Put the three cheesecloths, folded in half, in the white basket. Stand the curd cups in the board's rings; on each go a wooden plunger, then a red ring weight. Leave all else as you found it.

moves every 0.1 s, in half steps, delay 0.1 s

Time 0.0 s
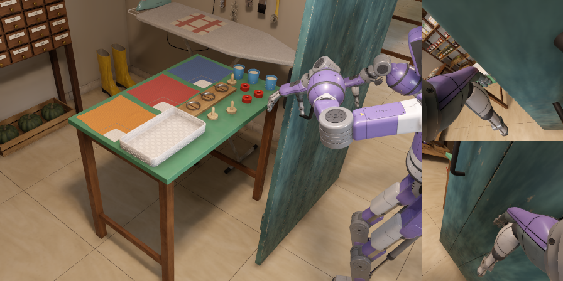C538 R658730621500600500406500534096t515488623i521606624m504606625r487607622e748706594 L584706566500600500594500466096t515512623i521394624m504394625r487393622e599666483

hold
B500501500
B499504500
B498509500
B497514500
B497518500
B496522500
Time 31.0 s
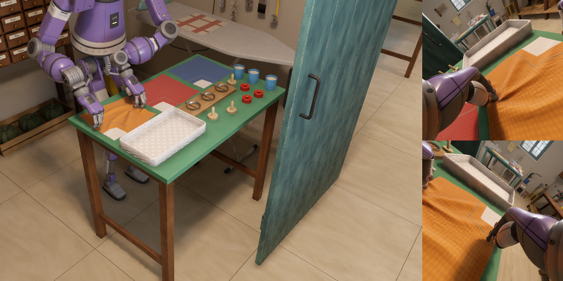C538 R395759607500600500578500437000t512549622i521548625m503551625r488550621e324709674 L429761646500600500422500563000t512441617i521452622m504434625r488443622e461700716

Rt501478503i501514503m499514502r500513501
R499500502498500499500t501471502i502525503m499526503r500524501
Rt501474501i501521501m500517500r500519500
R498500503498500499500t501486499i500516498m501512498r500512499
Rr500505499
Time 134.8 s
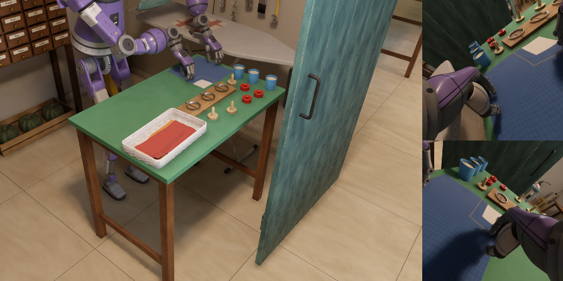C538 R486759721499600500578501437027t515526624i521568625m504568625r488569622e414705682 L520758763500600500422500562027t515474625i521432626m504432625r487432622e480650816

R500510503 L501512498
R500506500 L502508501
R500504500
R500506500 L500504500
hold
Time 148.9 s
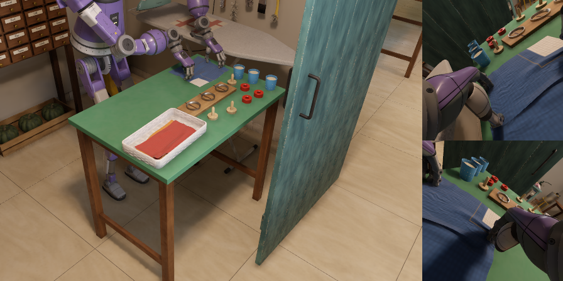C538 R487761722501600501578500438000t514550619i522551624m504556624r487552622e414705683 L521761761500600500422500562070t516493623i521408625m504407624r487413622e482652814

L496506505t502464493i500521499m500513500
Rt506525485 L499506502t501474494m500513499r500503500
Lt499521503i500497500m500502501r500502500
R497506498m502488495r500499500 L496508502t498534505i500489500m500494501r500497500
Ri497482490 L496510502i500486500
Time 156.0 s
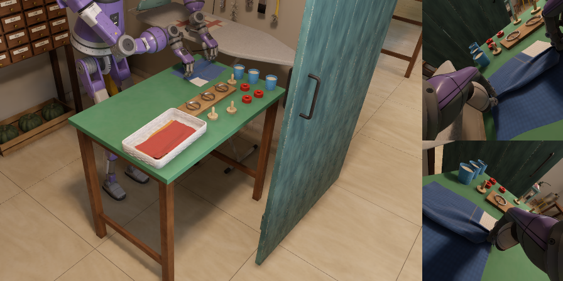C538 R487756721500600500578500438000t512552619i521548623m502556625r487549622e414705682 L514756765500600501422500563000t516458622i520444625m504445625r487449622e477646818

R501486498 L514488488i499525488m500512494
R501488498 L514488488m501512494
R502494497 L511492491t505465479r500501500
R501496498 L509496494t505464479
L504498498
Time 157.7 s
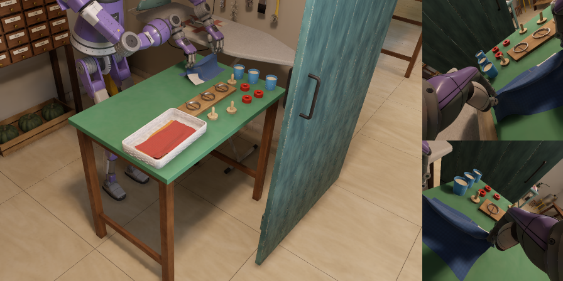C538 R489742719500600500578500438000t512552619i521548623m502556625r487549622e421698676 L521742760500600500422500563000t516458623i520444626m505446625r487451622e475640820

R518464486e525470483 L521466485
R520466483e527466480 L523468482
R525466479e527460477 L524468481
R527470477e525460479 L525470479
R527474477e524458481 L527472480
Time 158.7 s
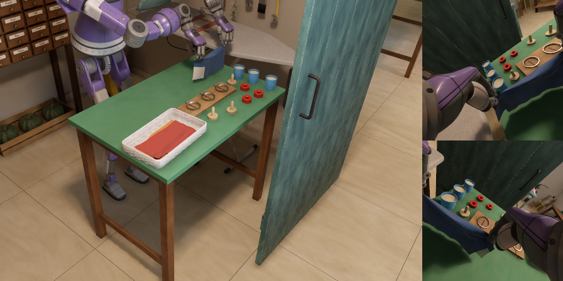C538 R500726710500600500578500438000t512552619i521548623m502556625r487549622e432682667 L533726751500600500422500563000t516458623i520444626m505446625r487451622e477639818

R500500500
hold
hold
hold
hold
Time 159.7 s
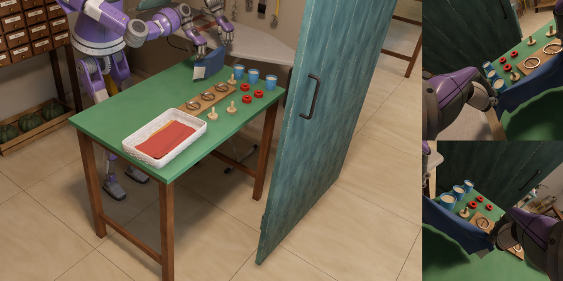C538 R501725709500600500578500438000t512552619i521548623m502556625r487549622e432681667 L533726750500600499422500563000t516458623i520444626m505446625r487451622e477639818

hold
hold
hold
hold
hold
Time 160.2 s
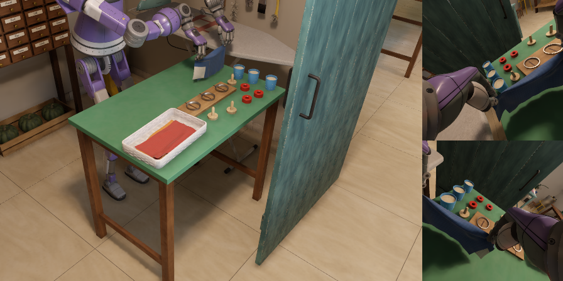C538 R501725709500600500578500438000t512552619i521548623m502556625r487549622e432681667 L533726750500600499422500563000t516458623i520444626m505446625r487451622e477639818

hold
R496500482 L496498482
R490498463e492492460 L491498461
R485498439e490482439 L486498441
R482496430e482486430 L483498428501500498500
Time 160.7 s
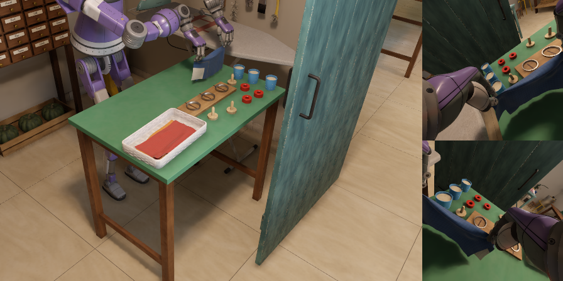C538 R499725704500600500578500438000t512552619i521548623m502556625r487549622e431681663 L532725745500600499422500563000t516458623i520444626m505446625r487451622e478641817

R477498423e472496430 L478496422
R475496425e466500435 L474496424
R472496427e462498437 L470498429
R466500431e459500438 L468500429
R464500434e456500441 L465498432
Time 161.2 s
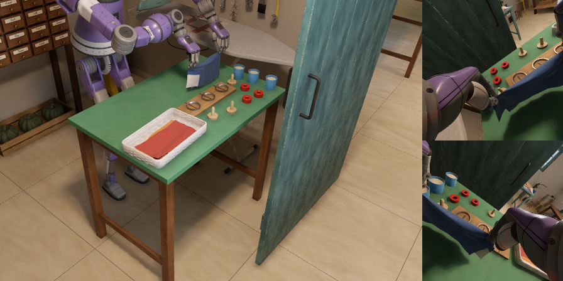C538 R492724684500600500578500438000t512552619i521548623m502556625r487549622e423679645 L525725725500600500422500562000t516458623i520444626m505446625r487451622e485651810

R461500432e451498442 L458498432
R458498432e449494445 L457498434
R457500434e445494447 L457500434
R457500434e443494449 L457502434
R456500435e437502454 L455500433
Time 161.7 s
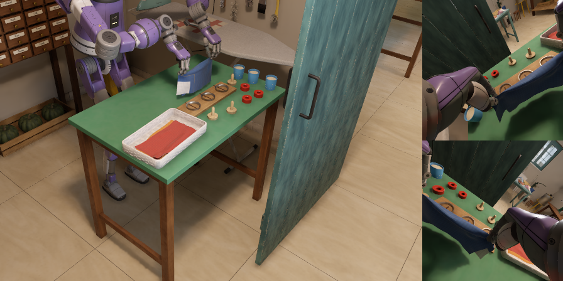C538 R481724667500600500578500438000t512552619i521548623m502556625r487549622e409678630 L514724707500600500422501562000t516458623i520444626m505446625r487451622e491663799

R454500434 L454500434
R454500434 L454498434
R454500434 L454500434
R454500437 L453502436
R454500434 L453502436e507532423
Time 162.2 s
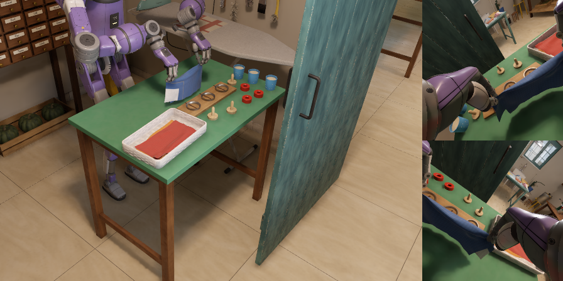C538 R469724649500600500578500438000t512552619i521548623m502556625r487549622e391677618 L502724690500600500422501562000t516458623i520444626m505446625r487451622e495675782

R454500434 L454500434e503526421
R453500436 L454500434
R453500436 L453500436
R451502435e427472481 L452502437
R453498436e429468485 L453500436
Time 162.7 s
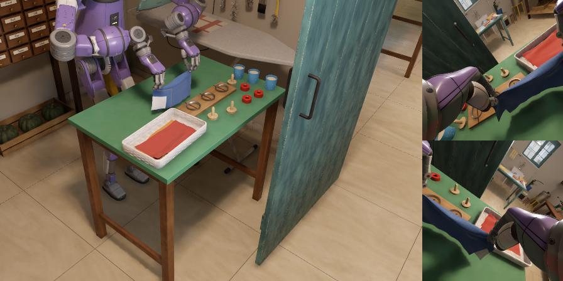C538 R456724632500600500578500438000t512552619i521548623m502556625r487549622e371672612 L489725672500600500422500562000t516458623i520444626m505446625r487451622e494683762

R453498436e430470491 L453500436
R451500435e431472496 L451498435
R450502436500502500500e434472499 L450500436
R450500436 L450500436
R453500436 L454500437
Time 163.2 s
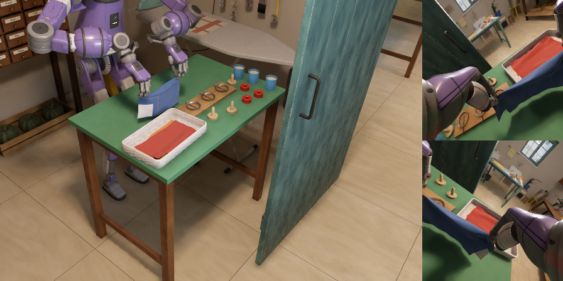C538 R443724615500600500578500437000t512552619i521548623m502556625r487549622e353664610 L476725655500600500422500562000t516458623i520444626m505446625r487451622e489688741

R454498434 L453500436e469500428
R456500438 L454500437e469494430
R457500437 L457500437
R467502436 L468502439
R478504439 L475504442
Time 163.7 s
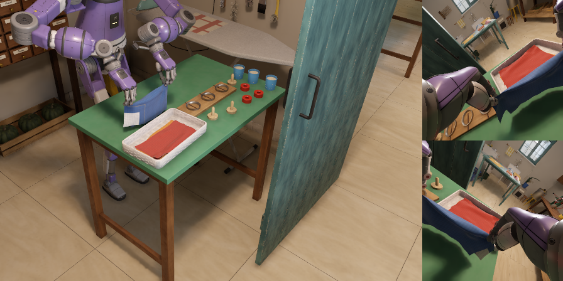C538 R431724598500600500578500437000t512552619i521548623m502556625r487549622e339658612 L464725638500600500422500562000t516458623i520444626m505446625r487451622e480688722

R488504452 L484504454
R493502465 L489502467
R497500480 L496500482
L499500494500500500500
hold
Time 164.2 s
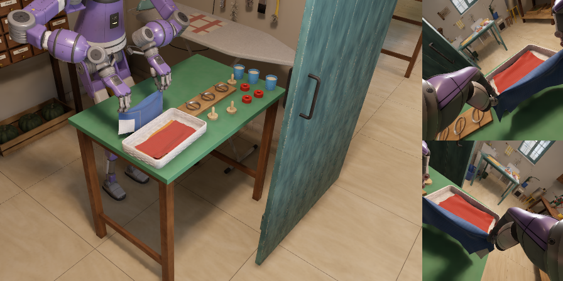C538 R428725588500600500578500437000t512552619i521548623m502556625r487549622e337656612 L460725629500600500422500562000t516458623i520444626m505446625r487451622e474687713

hold
hold
hold
hold
hold
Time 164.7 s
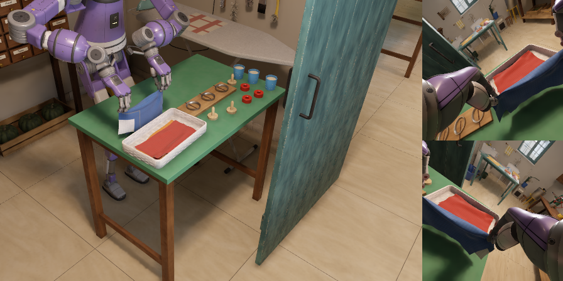C538 R428725588500600500578500437000t512552619i521548623m502556625r487549622e337656612 L460725629500600500422500562000t516458623i520444626m505446625r487451622e474687713

hold
hold
hold
hold
hold
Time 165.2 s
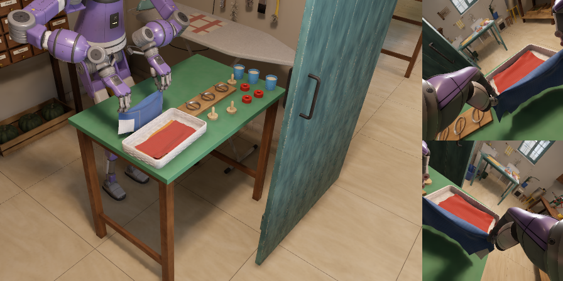C538 R428725588500600500578500437000t512552619i521548623m502556625r487549622e337656612 L460725629500600500422500562000t516458623i520444626m505446625r487451622e474687713

hold
hold
R506502495 L506502495497500500500
R515506489 L513506489496500499500
R523510482 L520510483493502500500
R527514477 L524512481493502500500
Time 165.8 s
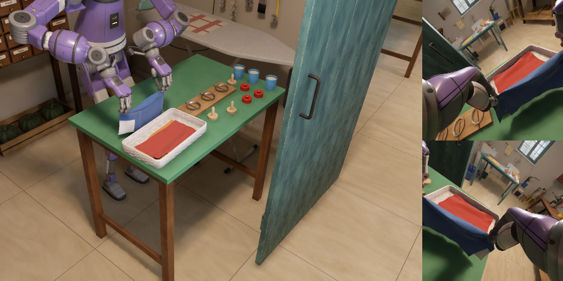C538 R429726587500600500578500437000t512552619i521548623m502556625r487549622e338657612 L462726628500600498422501562000t516458623i520444626m505446625r487451622e474687713

R529516477 L527514480490500500500
R531516478 L525514479490500500500e505498504
R529516477498498499500 L527516480491500499500
R527518477 L527518480491500499500
R525520479500500500500e534508495 L526520482491502499500
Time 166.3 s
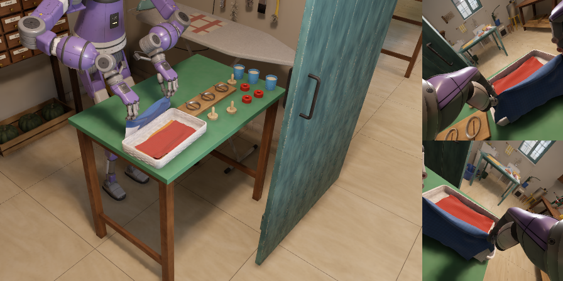C538 R436729582500600500578500437000t512552619i521548623m502556625r487549622e347661610 L468729623501600491422506563000t516458623i520444626m505446625r487451622e475687714

R528522478 L526520482490502500500
R528520478 L526522482493500500500
R527522480 L526524482493500500500
R525522479 L524520481491502499500
R525524479 L526522482490500500500
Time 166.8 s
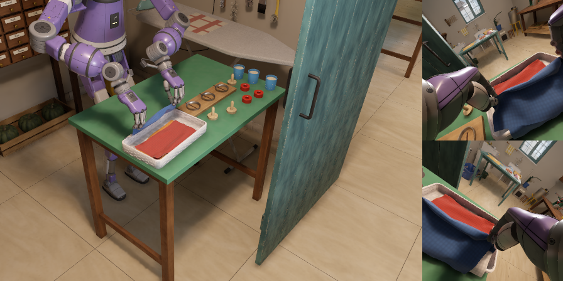C538 R444735576500600500578500438000t512552619i521548623m502556625r487549622e356664609 L475735617501599485423511563000t516458623i520444626m505446625r487451622e474688714

R527522480 L526522482490500500500
R527522480 L523524482491500499500
R527522480 L523522482491502499500
R525522479 L523522482491502499500
R525522479 L526522482491500499500
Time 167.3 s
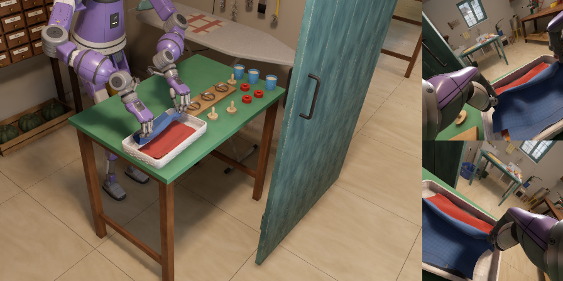C538 R452741569500600500578500438000t512552619i521548623m502556625r487549622e366668610 L482742611501597476424517562000t516458623i520444626m505446625r487451622e472689713

R527522480 L526524482491500499500
R528522478 L526522482490500500500e492494484
R528520478 L527522480493500500500e493486480
R525518479 L527518480494500498500e492482474
R520518483 L522516484496500499500e489482475
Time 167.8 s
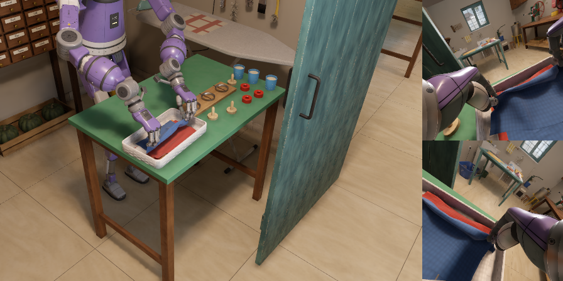C538 R458747564500600500578500438000t512552619i521548623m502556625r487549622e379672612 L488747607502595469424521561000t516458623i520444626m505446625r487451622e469688709

R518512486 L518512486496500499500e487484478
R513510489 L513508489496500499500e487488483
R506506495 L506504495
hold
hold
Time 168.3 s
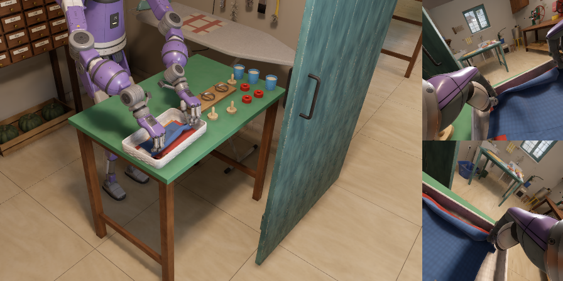C538 R463750560500600500578500438000t512552619i521548623m502556625r487549622e388675616 L493750602502594465424524561000t516458623i520444626m505446625r487451622e466685704

hold
hold
L499502502t504466480
L496502502t502478489i500516493m500505497r500494500
L496502502t500501498i500499498m500493499r500490500
L498502503t499516501i500489499m500487500r499479501
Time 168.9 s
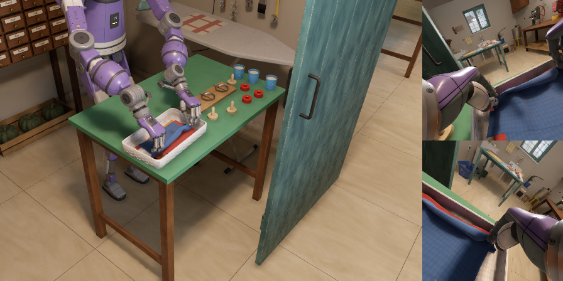C538 R463751560500600500578500438000t512552619i521548623m502556625r487549622e388675616 L493751603502594465424524561000t517458623i522444626m504445625r487448622e466685705

L499504502t498518502i499487500m500487501r500485500
L499502502t498517502i500488501
Lt499507501i500496501
Lt500501500m499500500
Li500501500
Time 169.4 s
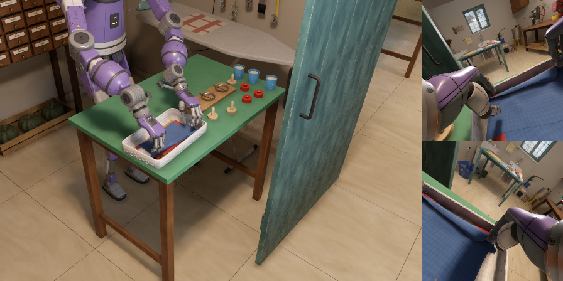C538 R463750560500600500578500438000t512552619i521548623m502556625r487549622e388675616 L492751603502594465424524561030t515476624i521431626m504431625r487431622e466686705

hold
L498502499
L493502500501500496500m501500500
L488502499501498491500
L484504498501498486500
L481506499500498483500
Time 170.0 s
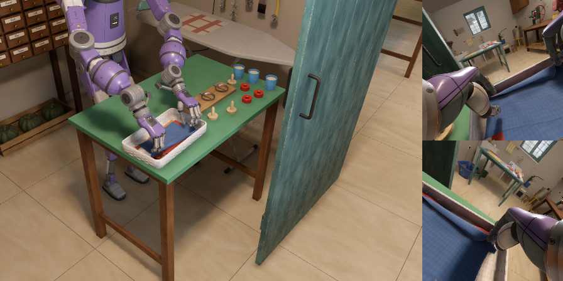C538 R463750560500600500578500438000t512552619i521548623m502556625r487549622e388675616 L491752603507594466425527560029t515475624i521432625m504432625r487431622e465686705

L481508499501496481500
L484510498500496483500
L485510497500498490500
L491512499
L493510500
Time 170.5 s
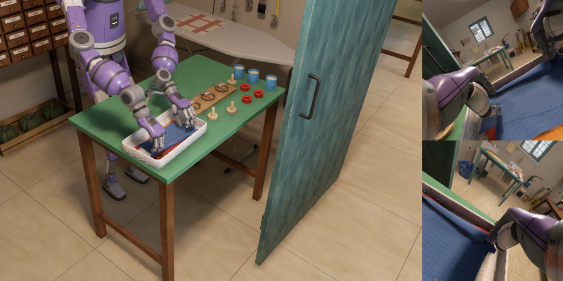C538 R463751560500600500578500438000t512552619i521548623m502556625r487549622e388675616 L487754602520592466428537558029t515475624i521432625m504432625r487431622e459688703

L497508500
L498504499
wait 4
L500500500
hold
L500502500
hold
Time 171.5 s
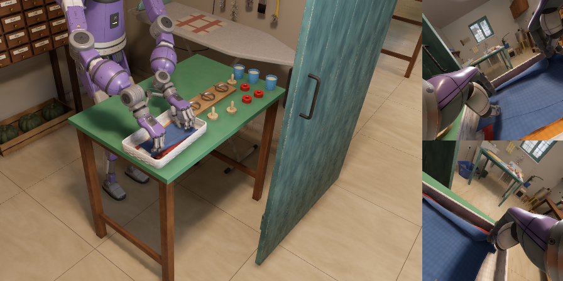C538 R463751560500600500578500438000t512552619i521548623m502556625r487549622e388675616 L486755602519592466428537558029t515475624i521432625m504432625r487431622e457689702

hold
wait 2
L501502498
hold
L500500500
hold
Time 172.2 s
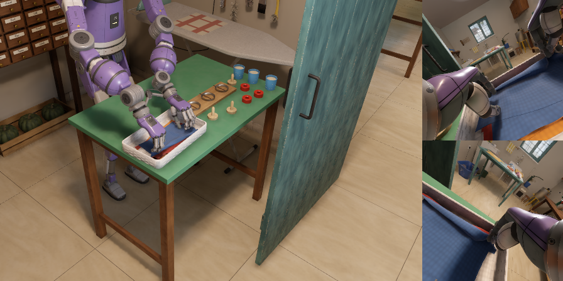C538 R463750560500600500578500438000t512552619i521548623m502556625r487549622e388675616 L486756602519592466428537558029t515475624i521432625m504432625r487431622e456689701

hold
L496500502
L492500504
L489500505
L488500503
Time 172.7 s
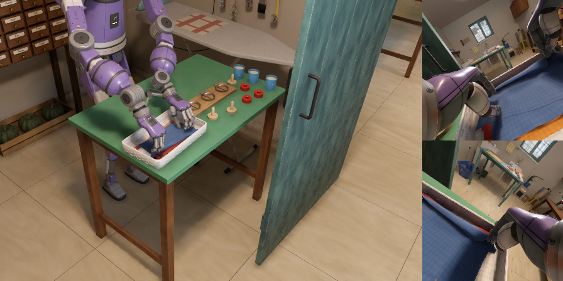C538 R463751560500600500578500438000t512552619i521548623m502556625r487549622e388675616 L486756603519592466428537558029t515475624i521432625m504432625r487431622e457689702

L488500503
L489502505
L489502505
L490500503
hold
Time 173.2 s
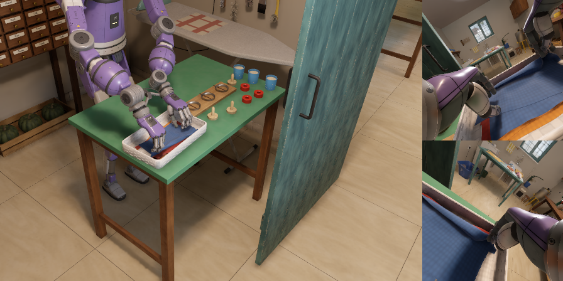C538 R463751560500600500578500438000t512552619i521548623m502556625r487549622e388675616 L483756604520592466428537558029t515475624i521432625m504432625r487431622e458691704

L497500500
hold
hold
L504498498
L508496496
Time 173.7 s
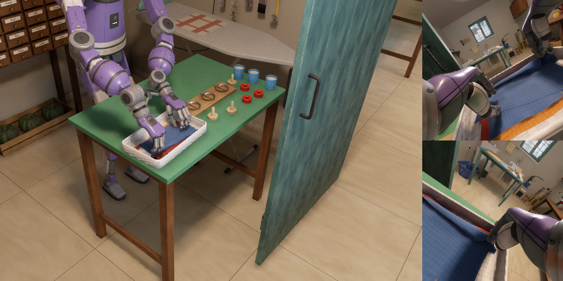C538 R463751560500600500578500438000t512552619i521548623m502556625r487549622e388675616 L482756604519592466428537558029t515475624i521432625m504432625r487431622e458691704

L512496494
L515498493
L516502495
L514504498
L507506498
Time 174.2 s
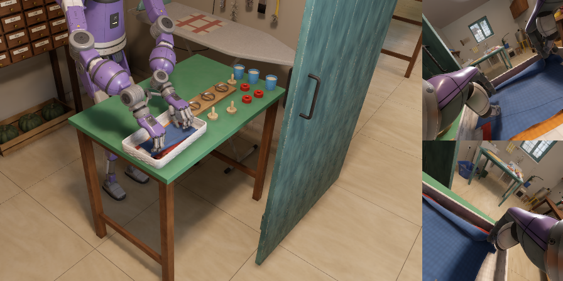C538 R463750560500600500578500438000t512552619i521548623m502556625r487549622e388675616 L485755603519592466428537558029t515475624i521432625m504432625r487431622e457689702

L501506498
hold
hold
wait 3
L497500500
L493500502
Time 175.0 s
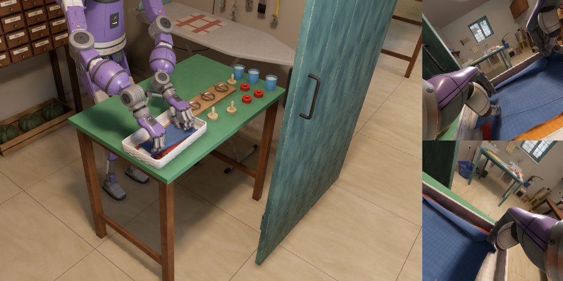C538 R463751560500600500578500438000t512552619i521548623m502556625r487549622e388675616 L486757602519592466428537558028t515475624i521432625m504432625r487431622e456689701

L490500503
L492502504
L490502503
L490500503
L490500503
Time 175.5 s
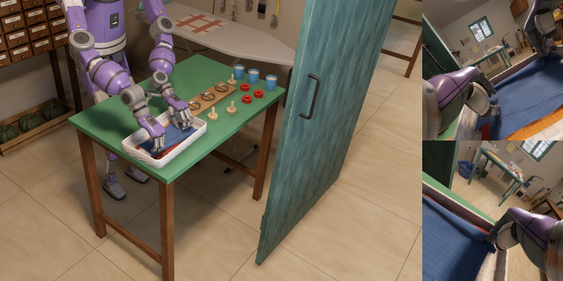C538 R463750560500600500578500438000t512552619i521548623m502556625r487549622e388675616 L484757603520592466428537558028t515474624i521432625m504432625r487431622e456690703

L492500501
L494500501
hold
hold
hold
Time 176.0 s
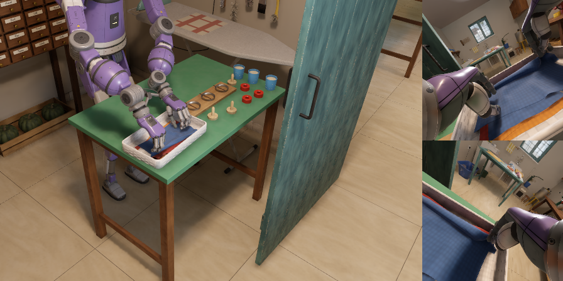C538 R463751560500600500578500438000t512552619i521548623m502556625r487549622e388675616 L482757604519592466428537558028t515474624i521432625m504432625r487431622e457691703

L499500502
L496500502
L492502504
L489502505
L489500505
L490500503
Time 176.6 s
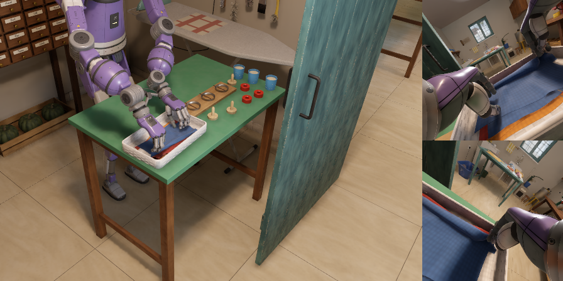C538 R463750560500600500578500438000t512552619i521548623m502556625r487549622e388675616 L480757604519592466428537558028t515474624i521432625m504432625r487431622e457692704

L490502503
L490502503
L489502505
L489500505
L495500504t500502501
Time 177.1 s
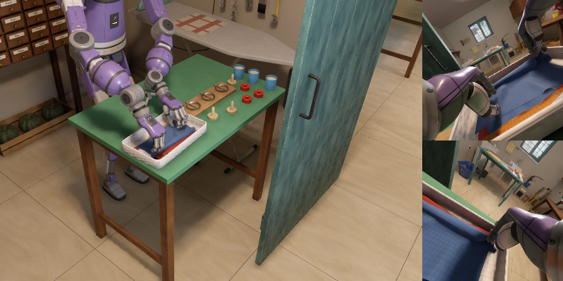C538 R463750560500600500578500438000t512552619i521548623m502556625r487549622e388675616 L478757605519592466428537558027t515474624i521432625m504432625r487431622e458693706

hold
L500502500
hold
Lt500503500
hold
R501502498 L500496500
R504504495 L503490500
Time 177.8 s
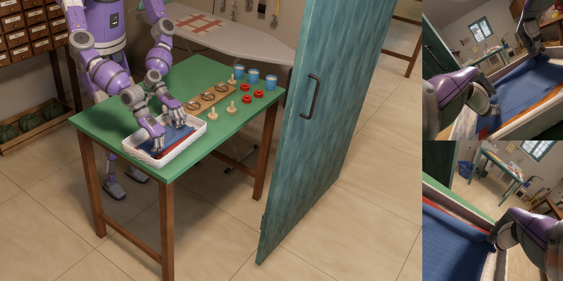C538 R463750560500600500578500438000t512552619i521548623m502556625r487549622e388675616 L477757606519592466428537558027t515473624i521432625m504432625r487431622e458693706

R506504495 L504484498t500503501
R506506495 L502482497t500499500e513490499
R505506494 L504482498
R505508494 L504484498
R504504495 L503486500
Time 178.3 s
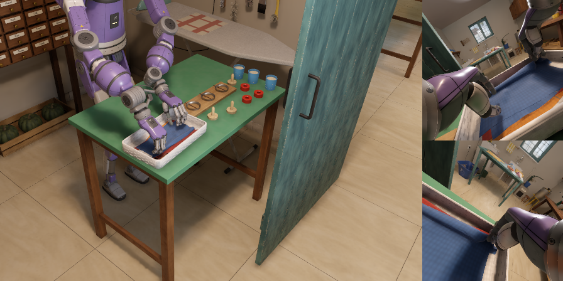C538 R464752559500600500578500438000t512552619i521548623m502556625r487549622e392676618 L478753605520592466428537558029t515476625i521432625m504432625r487431622e461692706

R502502497
hold
hold
hold
Rt507521487i499486492m502489495r500501500
Rt505504498i500498498m502496498r500507500
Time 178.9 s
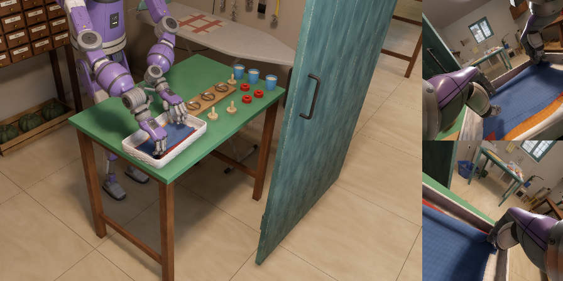C538 R464752558500600500578500438000t512552619i521548623m502556625r487549622e395676619 L478751605519592466428537558028t515475624i521432625m504432625r487431622e462691707

Rt503485504i500512502m502505500r500513500
Rt503477505i500516502m502509500r500511500
Rt504476505i500513502r500509500
Rt502486503r500505500
Rt500496500
